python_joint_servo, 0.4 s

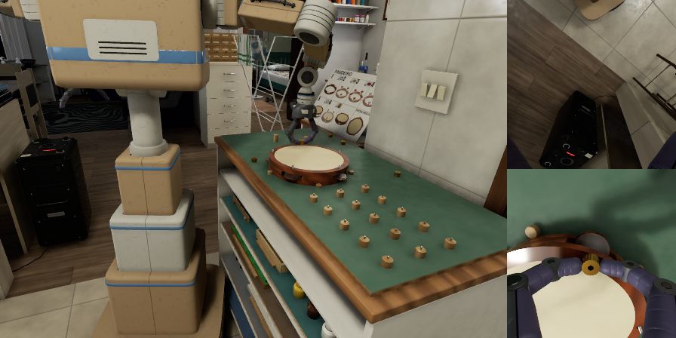R joints 95 133 -123 121 -66 -17 143, 23 -539 938, 0 0 -100, 37 -93 0, 16, tips 0 -17 131, 0 15 131. L joints 99 55 -116 133 -72 -9 136, 266 320 1005, 0 0 -100, -87 49 0, 126, tips 0 101 126, 0 -101 129. Torso joints 644. Base. Camera -1025 -331 1290, 92 -3 -40, -2 -100 3
right.servo_j([1.665, 2.321, -2.144, 2.104, -1.152, -0.301, 2.496])
right.gripper.move(0.016)
right.move_thumb(0.000, -0.017, 0.131)
right.move_index(0.000, 0.015, 0.131)
left.servo_j([1.721, 0.952, -2.022, 2.316, -1.263, -0.158, 2.378])
left.gripper.move(0.126)
left.move_thumb(0.000, 0.101, 0.126)
left.move_index(0.000, -0.101, 0.129)
torso.move(0.644)
base.move(0.000, 0.000, 0.000)

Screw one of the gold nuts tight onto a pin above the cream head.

right.servo_j([1.569, 2.284, -2.148, 2.112, -1.054, -0.281, 1.596])
right.gripper.move(0.022)
right.move_thumb(0.000, -0.020, 0.130)
right.move_index(0.000, 0.019, 0.131)
left.move_thumb(0.000, 0.102, 0.126)
